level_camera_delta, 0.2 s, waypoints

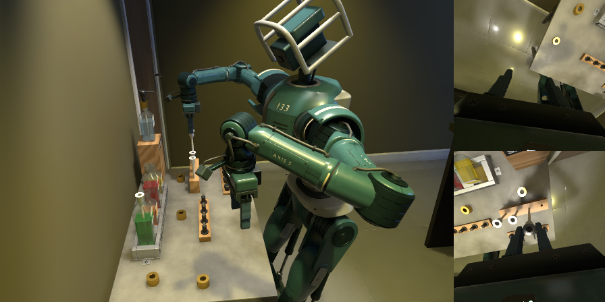R -171 581 1388, -1 100 0, -7 0 100, 26. L 14 494 670, 0 100 0, -25 0 97, 68. Base. Camera 821, -2 45 90, 100 3 0

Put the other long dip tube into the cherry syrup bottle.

R499458498500500500497 L500500500 B500500500
